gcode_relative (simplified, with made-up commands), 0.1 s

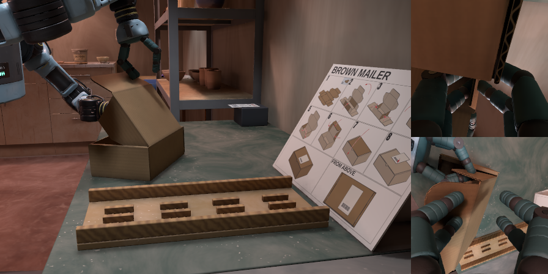R 496 -23 244, 28 0 -96, 96 -2 28, 42, tips 19 -26 130, 19 32 131, -19 31 131, -19 -31 131. L 506 6 122, 89 -46 3, 46 88 -11, 0, tips 18 6 131, 19 -6 130, -19 -9 131, -19 3 129. Base. Camera 614 -1045 306, 5 97 -24, 100 -5 0

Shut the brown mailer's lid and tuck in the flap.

T1 G91 G1 X3.1 Y0.3 Z-8.7 A0.2 B1.3 C0.4 S47.9
T1 M100 (thumb) 0.2 -1.6 -0.1
